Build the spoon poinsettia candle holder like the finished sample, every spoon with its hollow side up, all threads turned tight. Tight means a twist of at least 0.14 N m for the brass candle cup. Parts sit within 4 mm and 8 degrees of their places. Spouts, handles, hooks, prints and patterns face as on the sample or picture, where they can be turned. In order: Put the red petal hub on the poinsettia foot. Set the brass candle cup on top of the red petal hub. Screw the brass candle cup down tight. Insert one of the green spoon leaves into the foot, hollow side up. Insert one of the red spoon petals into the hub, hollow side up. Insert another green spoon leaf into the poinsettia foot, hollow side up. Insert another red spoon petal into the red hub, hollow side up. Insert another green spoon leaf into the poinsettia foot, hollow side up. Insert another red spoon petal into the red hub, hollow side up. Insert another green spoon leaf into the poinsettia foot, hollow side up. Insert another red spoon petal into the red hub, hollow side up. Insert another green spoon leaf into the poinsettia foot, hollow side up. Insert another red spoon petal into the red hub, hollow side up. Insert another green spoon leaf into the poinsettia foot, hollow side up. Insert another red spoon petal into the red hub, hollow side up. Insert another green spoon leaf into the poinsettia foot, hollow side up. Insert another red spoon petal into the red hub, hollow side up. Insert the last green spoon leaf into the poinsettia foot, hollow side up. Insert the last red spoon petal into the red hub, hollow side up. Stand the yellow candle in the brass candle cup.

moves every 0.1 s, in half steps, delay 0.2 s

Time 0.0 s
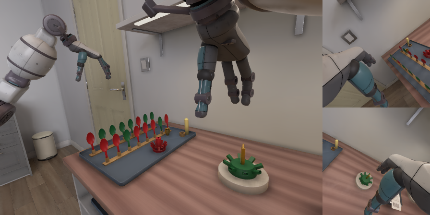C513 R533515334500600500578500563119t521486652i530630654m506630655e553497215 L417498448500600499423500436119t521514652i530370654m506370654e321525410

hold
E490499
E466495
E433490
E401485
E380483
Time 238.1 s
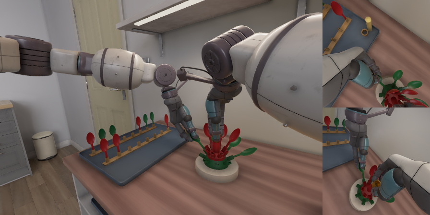C513 R541546365500600500531500595017t521539653i533576654m508577654e571520236 L527558391543563436516425436000t521448652i533434654m507437654e397479383

Rt504524492m500489495 L508510480500502500500
hold
hold
hold
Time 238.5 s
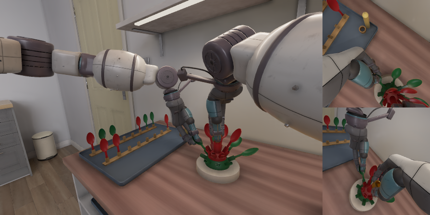C513 R541546365500600499531500595017t520538653i533575653m508576653e571520236 L528560389543564436516425436000t521447652i533434654m507437653e398479383

L502504493496498499500t499491497i499506498m500505498
L497502499493498498500t500499500i500500501m500501500
L498502501495498497500t500501500i500499500m500499500
L499502498
Lt500501500i500500499
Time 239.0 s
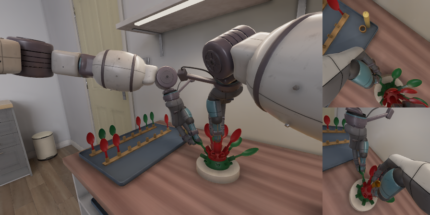C513 R541546365500600499531500595017t520538653i533575653m509576653e571520236 L528560389544561435516423438000t522449652i533433655m507436654e397480384

Li500499500m500499500
Lt499505500i500495500m500495500
L500498500t499512500i500490500m500487500
L493490511t500515501i500488500m501484500
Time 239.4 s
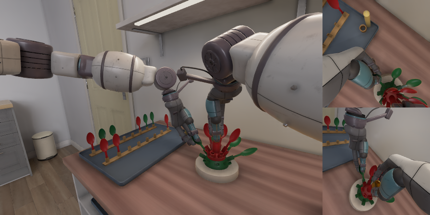C513 R541546366500600500531500595017t521538653i533575653m509576653e571520236 L528560389545561435516423439000t522450652i533431655m507434654e397480384

L485480519t500514501i500488500m501486501
L481476525t500511501i500491500m501490501e485486500
L481476527t500506500e487482500
L477472526504498505500
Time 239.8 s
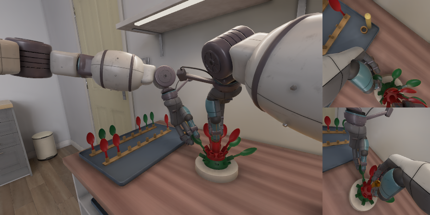C513 R540546366500600500531500595017t521539653i533576653m509576653e571520236 L526557391545561435515423439029t521466653i533417654m508417654e395479384

L468468525507494510500
L448458521514490517500
L425454516520486523500
L403450506524482528500
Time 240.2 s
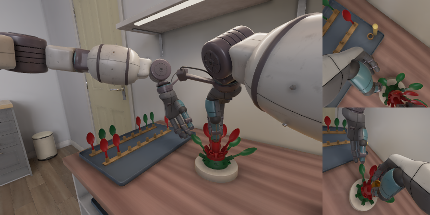C513 R540546366500600500531500595017t521539653i533576653m509576653e571520236 L521552397544564437519425437036t521470653i533414654m509413655e392475384

Re500502500 L390450497527480533500e444436491
L383456489528480535500e448438487
Re501498497 L381462483528480535500e450450487
L380470480528480535500e454464487
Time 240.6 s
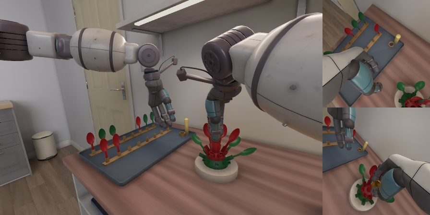C513 R540546366500600500531500595017t521539653i534576653m509576653e571520236 L501542399537581455541442430037t521470653i533414654m509413655e381464382

L379476478528480535500e460470488
L380492473526480536500e467480490
L386502473526480536500e472486492
Rt504524492i498488496 L409522477523482533500e493496498
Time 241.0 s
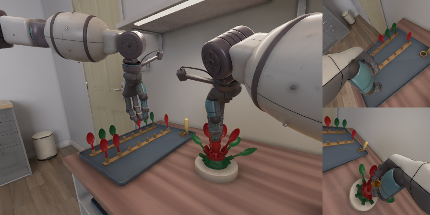C513 R540546366500600500531500595017t521539653i534576653m509576653e571520236 L472536396519596481566474429037t521470653i533414654m509413655e367454379

L433540482519486526500e509508503
L463544489512492517500e521512506
L486538494506496511500e521506506
L497524497e520506504
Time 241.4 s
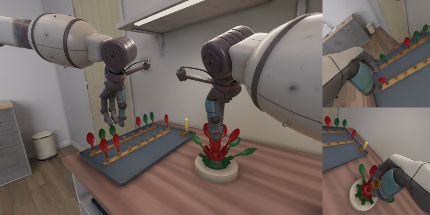C513 R540546366500600500531500595017t522539653i534576654m509576653e571520236 L453541392501600498577498436037t521470653i533414654m509413655e366455379

hold
L500500500
hold
hold
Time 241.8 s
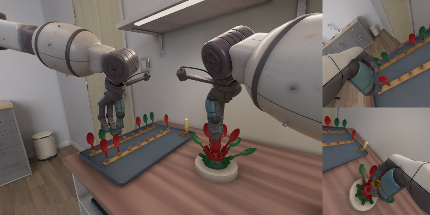C513 R540546366500600500531500595017t522539653i534576654m509576653e571520237 L453545392498600500577502437037t521470653i533414654m509413655e368456379

hold
L501510504t500496500i500503500m500504499
L501520508t500495500i500505500m500506499
L501526508m500505500
Rt503523492m500490496 L501528508t500496500i500505500m500504500
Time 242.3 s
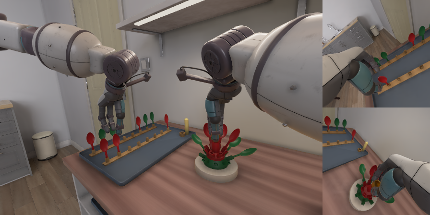C513 R540546366500600500531500595017t522539653i534576654m509576653e571520236 L453547392498600500577502437033t521469653i533415655m509415654e368456379

L500528506498500501500t500497500i500505500m500504500
L499526504t500497500i500505500m500505500
L499526503t500497500i500505500m500504500
L498522501499502498500t500496500i500505500m500504500e504506501
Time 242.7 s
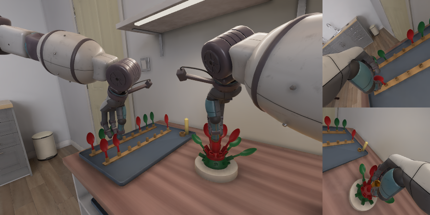C513 R540546366500600500531500595017t522539653i534576654m509576654e571520236 L453553394497600499577501437022t521464653i533422655m509421654e370459380

L500514500t500496500i500505500m500505500e500498500
Lt500496500i500505500
Lt500496500i500505500m500505500
Lt500496500i500505500m500505500
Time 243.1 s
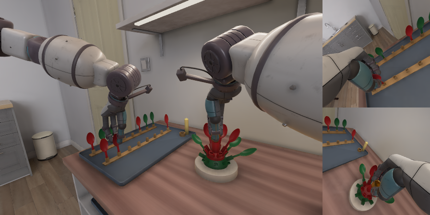C513 R540546366500600500531500595017t522539653i534576654m509576654e571520236 L453557394498600498577501436010t522459653i533429655m509427654e370460381

Lt500496500i500506500m500505500
Lt500496500m500505500
Lt500496500
Lt500496500
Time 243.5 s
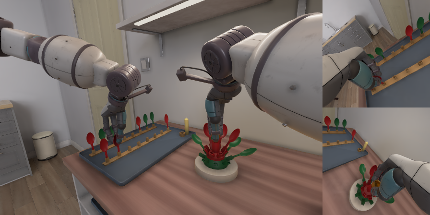C513 R540546366500600500531500595017t522539653i534576654m509576654e571520236 L453557394498600498577501436000t522454653i534435655m509433655e370460381

Lt499500500i500501500
Lt501492497i499506498m500504498
Lt502482493i498511496m499509495
Lt503476490i497513495m499511494
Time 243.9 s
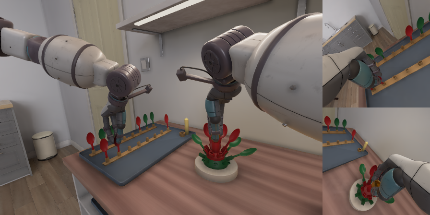C513 R540546366500600500531500595017t522539653i534576654m509576654e571520236 L453557394498600498577501436000t521453653i534436655m509435655e370460381

Rt503522493m499491496 L500496500
L500482500i496512495m499511494
L499466498
L501454497499500498500
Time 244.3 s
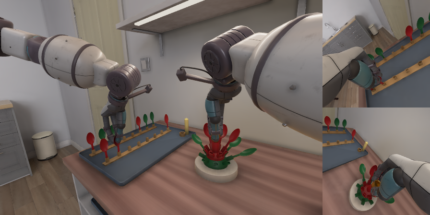C513 R540546366500600500531500595017t522539653i534576654m509576654e571520236 L453556394498600498577501436000t522450652i534438655m509436654e370460381

L508448498497498497500
L528442497495498491500e496474495
L553438496491500486500
L581442491488500483500
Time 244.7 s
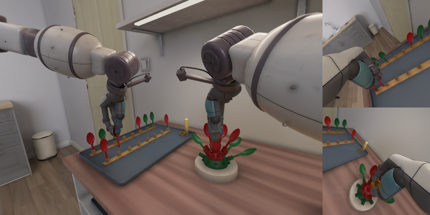C513 R540546366500600500531500595017t522539653i534576654m509576654e571520236 L454546394500600497577498437000t522450652i534438655m508437653e368458380

L601450488488500481500
L613462487489498478500e564484505
L619472485488498476500e568484503
L620484482488500476500
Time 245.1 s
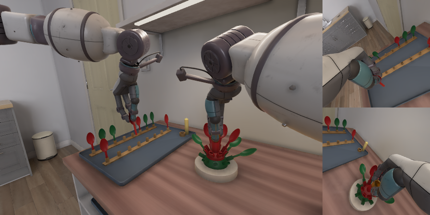C513 R540546366500600500531500595017t522539653i534576654m509576654e571520236 L473534392513599489576483437000t522450652i534438655m508437653e374453380

L620494480489500478500
L617508479487498479500e570514503
L611518479488498476500e568518501
L593530481489498480500e551528502
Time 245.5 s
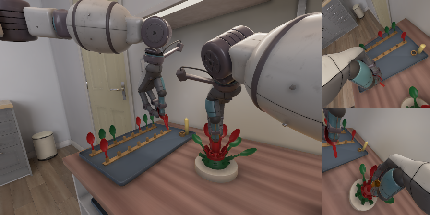C513 R540546366500600500531500595017t522539653i534576654m509576654e571520236 L500531387529594481573466440000t522450652i534438655m508437653e390452381

L570538482493500483500e539528502
L544542486496500487500
Rt502522492m500490496 L524532490i496513494m499509495
L507522496
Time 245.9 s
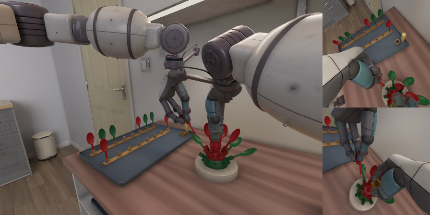C513 R540546366500600500531500595017t522539653i534576654m509576654e571520236 L519538383540588474568453444000t522450652i534438655m508437653e403457381

L501506497499500498500
hold
Rt502524492i497487495
hold
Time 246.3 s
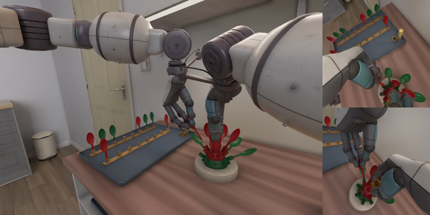C513 R540546366500600500531500595017t522539653i534576654m509576654e571520236 L521541382542587474567451444000t521450652i534438654m508437653e405459381

hold
L498500501
L498502501
hold
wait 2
